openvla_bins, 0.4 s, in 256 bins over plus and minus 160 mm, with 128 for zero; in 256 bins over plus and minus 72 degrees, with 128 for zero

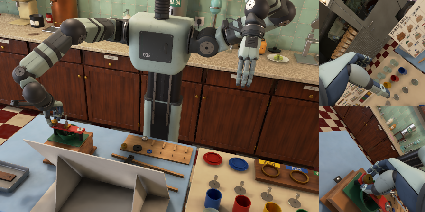R -407 58 1076, -5 86 51, 17 -50 85, 32, tips 12 17 104, 20 62 106, 5 61 105, -8 34 55. L 241 -89 831, -5 86 51, 25 -48 84, 81, tips 13 10 103, 18 -89 104, 3 -89 105, -11 -90 102. Base. Camera 776, 6 -86 -51

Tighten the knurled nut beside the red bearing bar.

129 127 128 128 128 128 100 128 128 128 128 128 128 128 128 128 128 128 128 129 128 128 128 128 128 255 128 128 128 128 128 128 128 128 128 128 128 128 128 128 128
